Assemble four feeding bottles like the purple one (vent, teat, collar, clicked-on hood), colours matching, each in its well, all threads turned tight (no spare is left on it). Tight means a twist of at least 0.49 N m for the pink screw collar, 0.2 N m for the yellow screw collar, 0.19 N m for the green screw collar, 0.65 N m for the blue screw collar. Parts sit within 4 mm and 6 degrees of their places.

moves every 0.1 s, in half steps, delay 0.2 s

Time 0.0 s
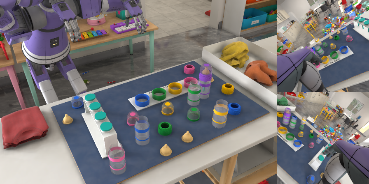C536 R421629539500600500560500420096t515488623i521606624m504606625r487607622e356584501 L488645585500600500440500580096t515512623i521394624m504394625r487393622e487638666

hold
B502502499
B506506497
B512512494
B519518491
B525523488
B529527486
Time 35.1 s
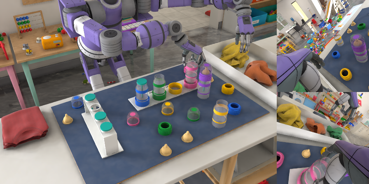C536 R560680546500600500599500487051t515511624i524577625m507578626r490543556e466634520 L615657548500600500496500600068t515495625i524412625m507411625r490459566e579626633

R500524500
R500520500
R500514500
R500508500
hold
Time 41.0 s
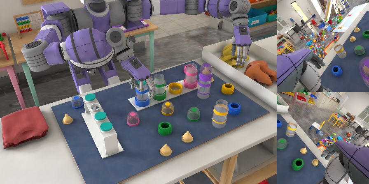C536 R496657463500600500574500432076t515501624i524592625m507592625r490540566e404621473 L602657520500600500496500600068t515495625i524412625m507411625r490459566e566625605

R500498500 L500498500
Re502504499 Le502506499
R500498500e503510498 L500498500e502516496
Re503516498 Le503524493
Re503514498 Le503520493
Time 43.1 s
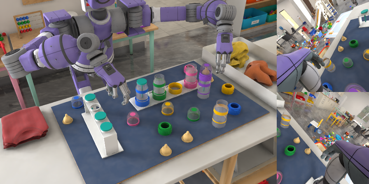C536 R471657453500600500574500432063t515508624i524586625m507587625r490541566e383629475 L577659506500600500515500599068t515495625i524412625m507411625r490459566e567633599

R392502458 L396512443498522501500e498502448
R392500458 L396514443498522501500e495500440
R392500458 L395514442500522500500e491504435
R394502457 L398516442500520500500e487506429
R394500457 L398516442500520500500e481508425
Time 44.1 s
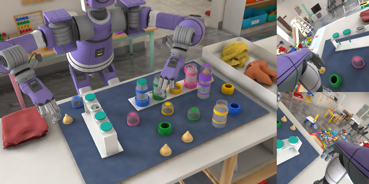C536 R414657432500600500574500433064t515507624i524587625m507587625r490540567e346631497 L520666474500600500553500585068t515495625i524412625m507411625r490459566e561635563

L395516442498522501500
L399516444500520500500e435504426
R500500500 L399514444500520500500e428500429
L398514442498520501500e418502428
L394516440498522501500e406500429
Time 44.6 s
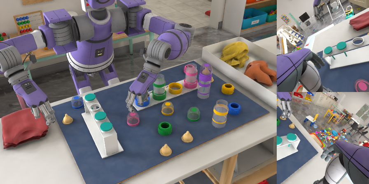C536 R411657431500600500574500433064t515507624i524587625m507587625r490540567e345631498 L491670459500600501569499573068t515495625i524412625m507411625r490459566e545637540

L399516444497522500500
L415516455499520498500
L434514466500520500500e417490465
L466510480498512501500e456484482
Le490494497
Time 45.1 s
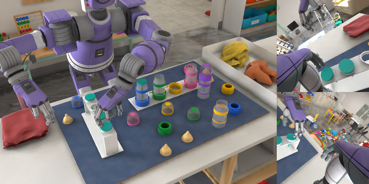C536 R411657431500600500574500432064t515507624i524587625m507587625r490540567e345631498 L464675445500600501582499557068t515495625i524412625m507411625r490459566e519637522

hold
hold
R500514527500492500500 L502516499t500498500i500504500m500503500
R500526559500482500500 L502530499t500492500i500510500m500508500e504506502
R499536586499476498500 L500528500t500489500i500513500m500512500e504502502
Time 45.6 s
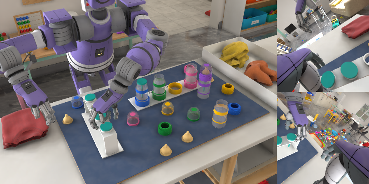C536 R411657431500600500574500433064t515507624i524587625m507587625r490540567e345631498 L462676443500600500584500554068t515495625i524412625m507411625r490459566e513635520

R498544604499474498500 L500518500t500489500i500512500m500512500
R499548613500472500500 Lt500490500i500512500m500512500
R499550613503472500500 Lt500490500i500501500m500510500
R499552613503472500500 Lt500500499i499500500m499500500
R499554610502470499500e471494570 L503502500t500495499i499502499m499501499r500500498
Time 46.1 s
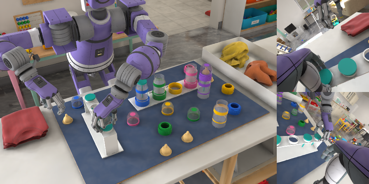C536 R411669457500600499588500452064t515507624i524587625m507587625r490540567e335631513 L462681443500600500584500554041t515483625i524427626m507427626r490459566e513637520

R501568595502470499500e481500553 Lt500493498i499505499m500503498r500500497
R501584578502472499500e490500534 L500498500t500492499
R501582546502472499500 L500476500500496500500t500491499i500505500m500504499r500500497
R498572526500472500500 L500450500500490500500t501490499i500506500m500505499r500500497
R499540508500484500500 L500418500500488500500i499506499
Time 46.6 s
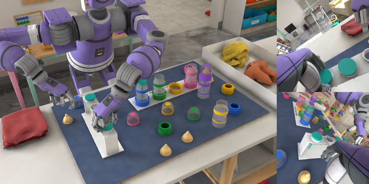C536 R411687483500600500597499477064t515507624i524587625m507587625r490540567e328629529 L462681443500600500584500555040t515482624i524427625m507426625r490459563e514636521

R500512503 L500390500500486500500t501487498i499509498m500508498r500500497
L503380505500486500500
L510388515500486500500t501486498r500499497
L539424541500484500500
L567464570500484500500e603482552
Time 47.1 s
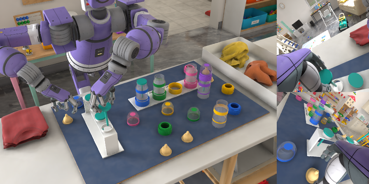C536 R411695485501600500599499487064t515507624i524587625m507587625r490540567e329629527 L463654444500600500576500565039t515482624i524428625m506428625r490459559e515624521

L581488584500486500500i499507499r500499498e614494569
L585500589500486500500e610500579
L583508591503486500500e598506583
L583506591503486500500e586504591
Re502502499 L583504591503484500500
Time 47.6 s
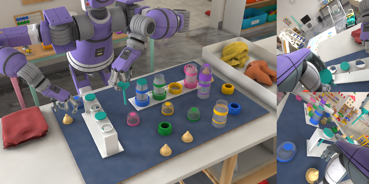C536 R411695485501600500599499487064t515507624i524587625m507587625r490540567e329629527 L482647463500600499566501575039t515482624i524428625m506428625r490457556e539618536

L583506591503486500500
L584502588500486500500
L584510588503486500500
L584506592503486500500
L584506592503486500500
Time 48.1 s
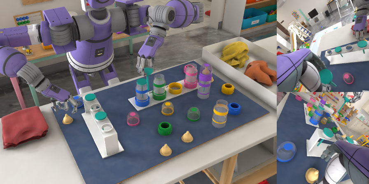C536 R411695485501600500599499487064t515507624i524587625m507587625r490540567e329629527 L504648487500600499555501584039t515482624i524428625m506428625r490457556e559620562

R500500500 L583504591502484499500
L582506589502484499500
L584508588503486500500
L584508588503486500500
L584510588502486499500
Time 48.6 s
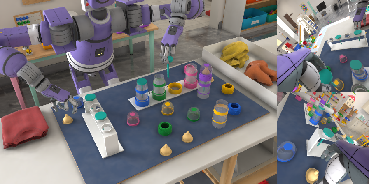C536 R411695485501600500599499487064t515507624i524587625m507587625r490540567e329629527 L527649512500600499542501591039t515482624i524428625m506428625r490457556e567625595

L581510587502486499500
L582510589500486500500
L581508587500484500500
L567510575503484500500e466512570
L550512553503486500500e478514545
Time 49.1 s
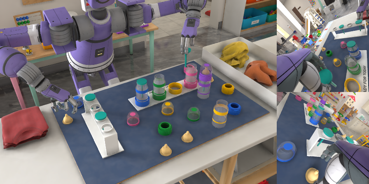C536 R411695484501600500599499487064t515507624i524587625m507587625r490540567e329629527 L550651536500600499529501596039t515482624i524428625m506428625r490457556e561629625

L527508528
hold
hold
hold
R501524502501500502500t500504500i500497500m500497500 L499528498
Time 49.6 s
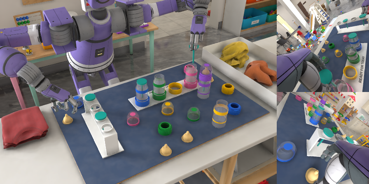C536 R411695485501600500599499487064t515507624i524587625m507587625r490540567e329629527 L559653546500600500521500598039t515482624i524428625m506428625r490457556e555632637

R501546502t500510500i500491500m500492500 L498560497
R500550500t500513500i500488500m500488500 L498580497
R500540500t500512500i500488500m500488500 L499586498
R500530500t500510500i500488500m500488500 L500574500499498498500
R500518500t500509500i500488500m500488500 L500552500
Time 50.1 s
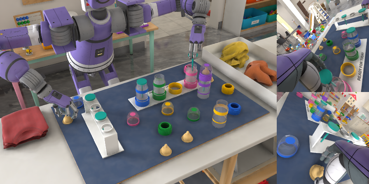C536 R411704485500600500599500487044t515518624i524577625m507577625r490540567e330630524 L559667546500600500521500598039t515482624i524428625m506428625r490457556e554632639

R500508500t500509500i500489500m500489500 L498534501500500500500
Rt500499500i500499500m499500500 L498522501
Rt500505499i499499499m499500499r500500498 L500510500
Rt501511497i499497498m500497498r500500497
Rt501512497i499495498m500495498r500500497
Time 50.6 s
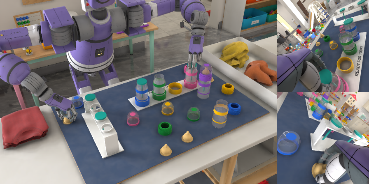C536 R412707485500600500599500487029t515523625i524567626m506568626r490540566e330630523 L559678546500600500521500598039t515482624i524428625m506428625r490457556e552632641

Rt501513497i499492498m500493498r500500497
Rr500500497
Rm500493498r500500497
Rr500500497
hold
R500496500r500501497 Lt501490498i499506499m500504499
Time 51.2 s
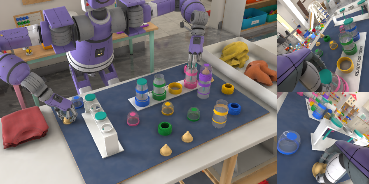C536 R411707485500600500599500487027t515525624i524567625m506567625r490540561e330630523 L559678546500600500521500598039t515482624i524428625m506428625r490457556e552632641

R500478500500498500500 L500500500t500496500i500502500m500502500
R500452500500496500500 Lt500501500i500499500m500499500
R500418500500494500500r500501498e491500526 L502500499t500501500i500499500m500499500
R504396499500494500500 Lt500501500i500498500m500498500
R516388506500494500500 L500498500t500502500i500497500m500498500
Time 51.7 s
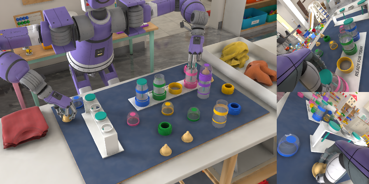C536 R411702485500600500599500489027t515525624i524567625m506567625r490541557e330629524 L559678546500600500521500598041t515483625i524428626m507427625r490457556e552632641

R530388511 L500492500500498500500t500505500i500493500m500494500r500501502
R541394513500494500500 L500470497500496500500t500510500i500488500m500489500r500501505
R550396516500494500500 L501444492500494500500t500513500i500485500m500485500r500502506
R563406520503494500500 L507418475500494500500t500516500i500484500m500483500r500502506
R578418524503494500500 L513406452500492500500i500488500m500487500r500501505
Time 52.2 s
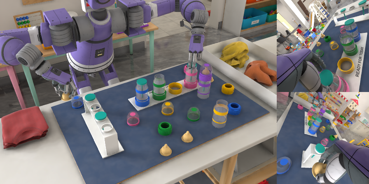C536 R417672487500600499600500494027t515525624i524567625m506567625r490542556e330630524 L559675546500600500519500598055t515489625i524419626m507420625r490458558e552632641

R594448529502494499500e568494396 L521432422500490500500
R607476534500494500500 L528468397500490500500
R610490535500494500500 L530494386500492500500r500500501
R614494537500494497500 L531504378500492500500
R611494537500494497500e611468425 L531508380499492498500e523492391
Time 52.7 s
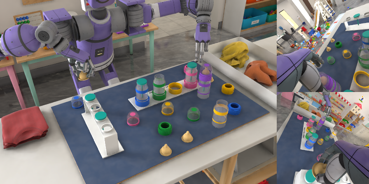C536 R439654494499600500600501500027t515525624i524567625m506567625r490542556e346629497 L563657529500600500512500599088t515505625i524402626m507402625r490460565e562630623

R612494538500494497500 L530514383499492498500e513488393
R610492538499494498500 L532526389499490498500
R612494538502494499500 L531546388499490498500
R614498537500494497500e628478476 L530560393498490497500
R607508534499494498500 L527564403498490497500
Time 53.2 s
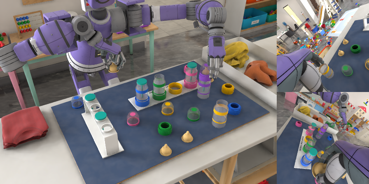C536 R470652504499600500600501506027t515525624i524567625m506567625r490542556e379624476 L571660497499600501504499600088t515505625i524402626m507402625r490460566e567629592

R587540529499494498500 L523558418499492498500
R560572519500494497500 L518546436499492498500
R529582506500494497500 L510528466
R508572501 L505510489
R498542501500498500500
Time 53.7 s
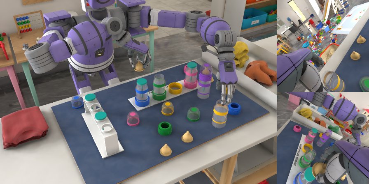C536 R495660512499600500599501511027t515525624i524567625m506567625r490542556e407624472 L577674473499600501495499600088t515505625i524402626m507402625r490460566e563633568

R497516500500498500500
Re494498499
Le501490504
hold
R500498500
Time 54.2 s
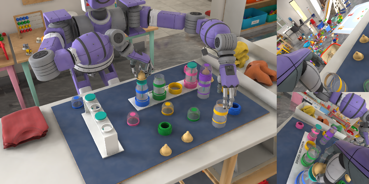C536 R496670512500600500599500514027t515525624i524567625m506567625r490542556e408630472 L578675472500600500495500600088t515505625i524402626m507402625r490460566e562634567

R500502500 L500506500t500498500i500501500m500502500
R502514499 L500526500t500492500i500507500m500508500
R501526502502500499500 L502548499t500489500i500510500m500512500
R501524502 L502554499t500490500i500510500m500512500
R500518500 L500550500t500490500i500510500m500512500
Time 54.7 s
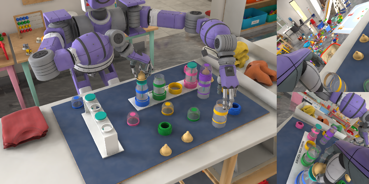C536 R496671512499600500599501514027t515525624i524567625m506567625r490542556e408631472 L578678472500600500495500600083t515502625i524404626m507405625r490460566e562634568

R500510500 L500532500t500490500i500510500m500512500
L500520500t500491500i500510500m500510500
L500510500t500502500i500506500m500501500
Lt500497499i499499499m500502499
Lt501491499i499500499m500504498r500500497
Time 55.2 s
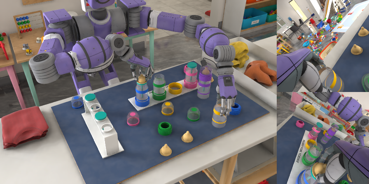C536 R497674513500600501599500514027t515525624i524567625m506567625r490542556e407633472 L578688471500600500495500600052t515489625i524421626m507422626r490460566e562639568

Lt501486499i499502500m500505499
Lt501488499i500504500r500500497
Lt501487499i500507500m500509499r500500497
hold
Li499507499r500500497
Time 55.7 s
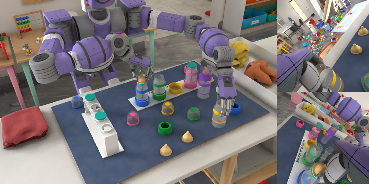C536 R497674513500600501599500514027t515525624i524567625m506567625r490542556e407633472 L578689472500600500495500600052t515487624i524420626m507421625r490460563e562639568

Lt500486498r500499497
hold
Rt501509498i499495499m500495498r500501500 L500498500
R500502500500500500500t500503500i500498500m500498500 L498478504500506500500r500499498
Rt500499500i500501500m500501500r500499500 L492452513500512500500
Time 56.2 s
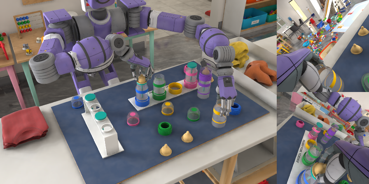C536 R497674513500600501599500514027t515525624i524567625m506567625r490542556e407633472 L578689471500600500495500600051t515488624i524421625m507422625r490459558e562639568

R500500500t500499500m500502500r500499500 L474432540500516500500
Rt500499500i500502500m500502500 L456426570500520500500t501486499r500499499
Rt500498500i500503500m500503500 L444442591498520501500e521478595
R500494500t500495500i500507500m500506500r500500502 L437466601500520503500e515484604
R499470498500496500500t500490500i500511500m500511500r500499505 L433490606501522502500
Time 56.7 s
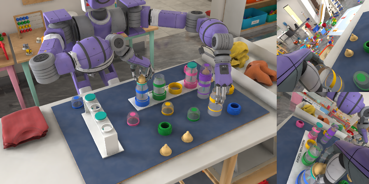C536 R497674512500600501599500514031t515523624i524568625m506569625r490542556e407633472 L573676480501600500507500600051t515488624i524421625m507423626r490458556e565635577

R494448492500494500500t500485500i500515500m500515500r500499505 L429506608501522502500
R475442468500492500500t500487500i500513500m500513500r500499506e464468501 L429514608501522502500
R453452440500490500500t500492500r500499505 L431516607501522502500
R439480421500490500500r500499504 L432516604501520502500
R432508411500490500500 L432518604504520502500
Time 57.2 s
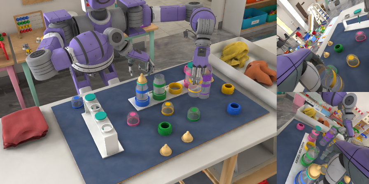C536 R494665509500600501598500518062t515508625i524585626m506585625r490541561e404629472 L555673509501600499526501597051t515488624i524422625m507423626r490457556e567633605

R431522409500490500500r500500501 L443516589504522502500
R431528409498490501500e422520518 L458514566501520502500
R431530409498490501500 L476508536501512502500
R431528409500490503500r500500501
R434528410498490501500
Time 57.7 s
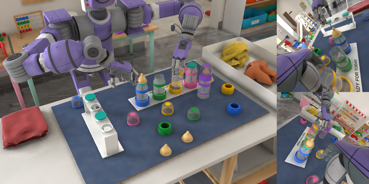C536 R476666486501600501596499527068t515505624i524588625m506588625r490540565e381633475 L539677534501600499544500590051t515488624i524422625m507423626r490457556e560632628

R435530411498490501500
R441526424498490501500
R458520447498490501500e489500505
R476512470
R493504490
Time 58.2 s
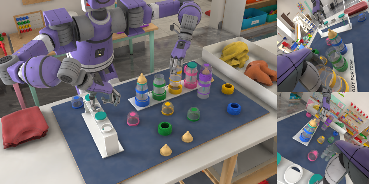C536 R458674462501600501593499536068t515505625i524588625m506588625r490540566e370638479 L538677535500600500545500589051t515488624i524422625m507423626r490457556e560632629

Lt500486499i500505500
hold
R500502500500498500500t500502500i499498500m500497500 L500502500
R501516502t500508500i499492500m500492500 L502512499
R501530502t500511500i500488500m500488500 L505524497
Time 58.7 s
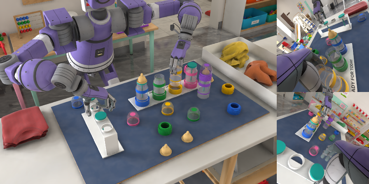C536 R455676459500600500592500538068t515505625i524588625m506588625r490540566e369638480 L538677535500600500545500589051t515488625i524421626m507423626r490457556e560632629

R501528502t500511500i500488500m500488500 L502526496498500501500
R500520500t500510500i500488500m500488500 L500526500
R500510500t500510500i500494500m500495500 L501526502
Rt500499500i500499500m500499500 L500524500
Rt501505499i500498499m500498499r500500499 L499520498
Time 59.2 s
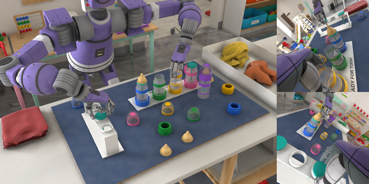C536 R455681459500600500592500539042t515517625i524574626m506574626r490540566e369640480 L539683535500600500545501589051t515488625i524421626m507423626r490457556e560632628

Rt502510498i499495499m500495498r500500497 L500514500
Rt502513498i499495499m500495498
Rt501512498i499495499r500500497
R500502500t501514498i499492499m500493499r500500497 L502502499
Rr500500497
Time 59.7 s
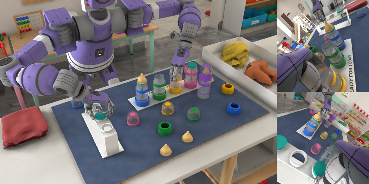C536 R455681459500600500592500539040t515517624i524573625m506573625r490540564e369640480 L539687535500600499545501589051t515488625i524421626m507423626r490457556e560633628

Rr500500497
hold
R499498498r500501497 Lt500489499i500504499m499507498
R499478498501496502500 Lt500496500i500501500m500502500
R500452500500490500500 L500500500t500501500i500499500m500499500
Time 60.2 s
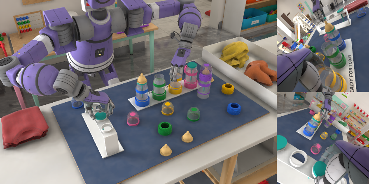C536 R455681459500600500592500539039t515518624i524572626m506572626r490540560e369640480 L539687534500600499545501589051t515488625i524421626m507423626r490457556e560633628

R502420499500484500500r500501499 Lt500501500i500499500m500499500
R503394500500482500500e527456486 Lt500502500i500498500m500498500
R504384502500480500500 Lt500502500i500497500m500498500
R509386509500480500500t500513498r500501499 L500494500t500505500i500494500m500493500r500501502
R531410534500480500500 L500474500498492501500t500509500i500489500m500488500r500501505
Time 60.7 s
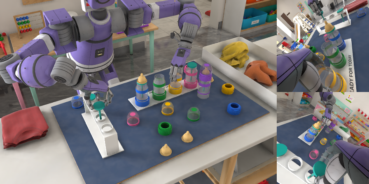C536 R455665459500600500587500549039t515518624i524572626m506572626r490542557e373634478 L539687534500600500545500589055t515490625i524420626m506421626r490457556e560633628

R557440560498482501500 L500450500500482500500t500507500r500501505
R573460576498482501500e561474486 L504422502500476500500i499495500r500501506
R578476582501480502500e564478490 L514406502500474500500r500501505
R579484584503480500500e570482492 L541414503500472500500r500501504e497494507
R580484583502482499500 L571432504500470500500e500500503
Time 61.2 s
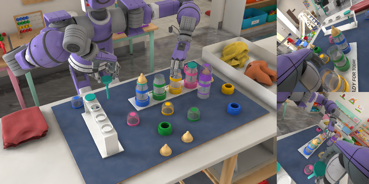C536 R466643470500600499577501564039t514518624i524572626m507572626r490543556e387625474 L539677535500600499535501594075t515498625i524408626m507409626r490459562e559631630

R583482586500482500500 L591446507501470502500t500499500r500500501e500502503
R579480584499482498500 L595460509500472500500
R580486586502480499500 L585476509502472499500
R580490583502480499500 L565488506502474499500
R581504584502480499500e589486523 L537496501500482500500
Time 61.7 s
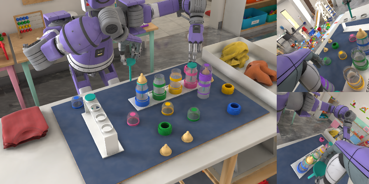C536 R488638493499600499564501577039t514518624i524572626m507572626r490543556e409619473 L558659536499600499508501600075t515498625i523408626m507408626r490460566e558630631

R579522584499482498500e584494526
R569544574499482498500
R560562565502482499500
R547564550502482499500 L500500500
R534554535499482498500t502513498m499493498
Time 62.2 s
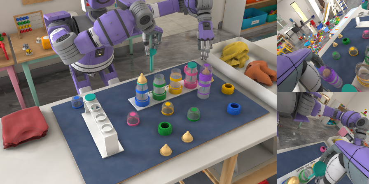C536 R509642516499600500548501588039t514518624i524572626m507572626r490543556e434619479 L567657537499600500495500600075t515498625i523408626m507408626r490460566e558630631

R518532519499488498500
hold
hold
hold
R500528503502500499500e494512495
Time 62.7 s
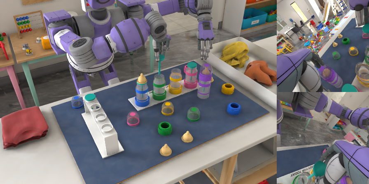C536 R517653524500600500537501593039t515518624i524572626m506572626r490543556e444625483 L567657537499600500495500600075t515498625i523408626m507408626r490460566e558630631

R500560503e493530493
R498580501e493542493
R498586501e491546494
R500574500
R500552500
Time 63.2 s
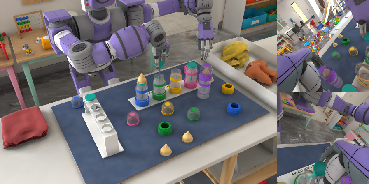C536 R517664524500600500537500593039t515518624i524572626m506572626r490543556e442631482 L567657537500600499495501600075t515498625i523408626m507408626r490460566e558630631

R500534500
R500520500
R499510498
hold
hold
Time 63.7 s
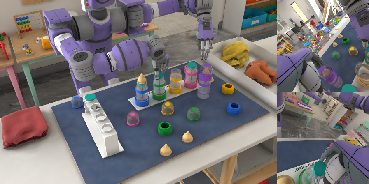C536 R517678525500600500537500593039t515518624i524572626m506572626r490543556e441639481 L567657537500600500495500600075t515498625i523408626m507408626r490460566e558630631

R500500500t500510499i500495499m501495499 Lt500498500i500501500m500503500
Rt500503500i500498500m500498500 Lt500496500i500503500m500505500
Rt500499500i500501500m500501500
Rt500499500i500502500m499501500 L499500496t500496500i500503500
R500500500t500499500i500502500m500502500 L488504472t500499500i500499500
